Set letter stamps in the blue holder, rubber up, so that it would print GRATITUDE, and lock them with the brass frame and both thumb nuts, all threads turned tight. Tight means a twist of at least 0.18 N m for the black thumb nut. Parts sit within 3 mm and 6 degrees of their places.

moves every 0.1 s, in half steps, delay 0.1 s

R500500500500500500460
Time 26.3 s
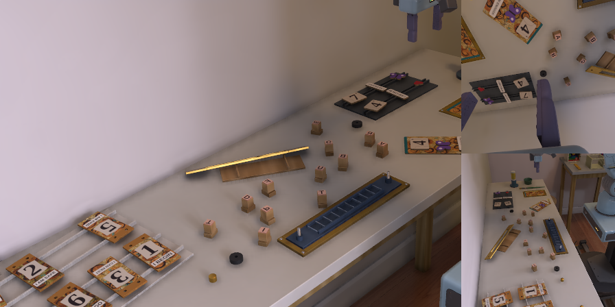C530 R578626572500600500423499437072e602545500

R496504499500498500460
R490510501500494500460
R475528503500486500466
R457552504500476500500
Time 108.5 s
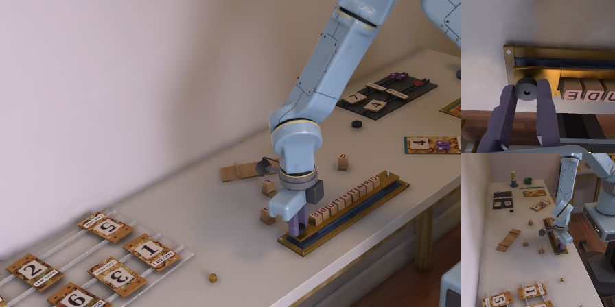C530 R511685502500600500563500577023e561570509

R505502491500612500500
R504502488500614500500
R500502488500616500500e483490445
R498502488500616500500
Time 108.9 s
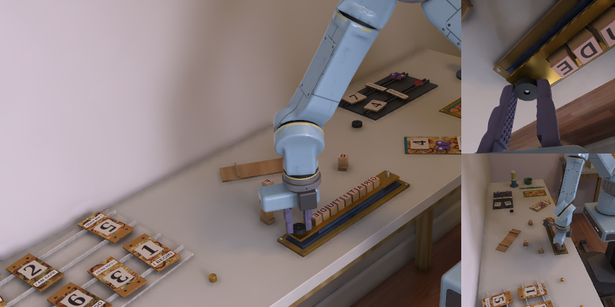C530 R512685500500600500600500504023e559568501

R495502489502616500500
R493502491500616500500
R491502493500612500500
R489502494500614500500
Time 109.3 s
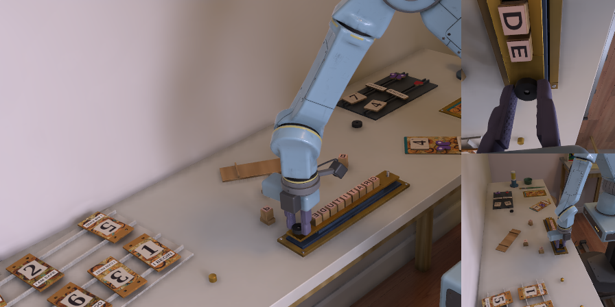C530 R511685497500600500568500426023e556567490

R486502496500618500500
R486502500502616500500
R488502502502612500500
R487502506500616502500e481514449
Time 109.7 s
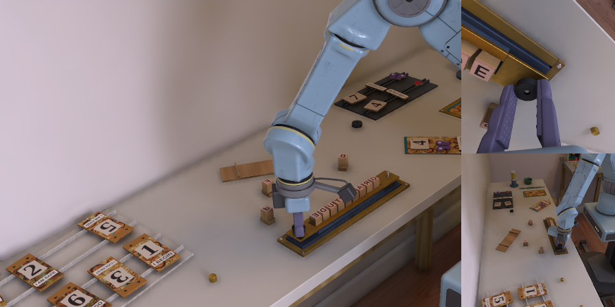C530 R509685496500600500486500401023e553568480

R489502509500616502500e481516449
R490502511502616500500e482518455
R492502513500616500500e482520457
R494502513500614500500e482522457
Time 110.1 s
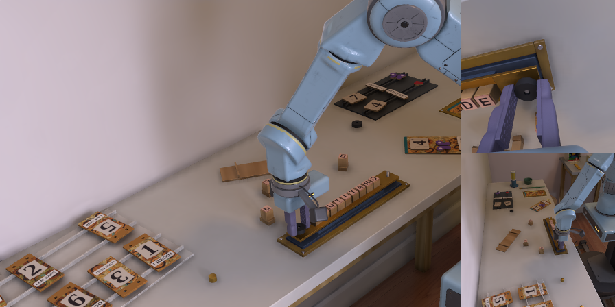C530 R507685498500600500415500448023e549571469

R496502514502612500500e482524457
R500502514502616500500e482526457
R502500514500616500500e482528455
R504500515500614500500
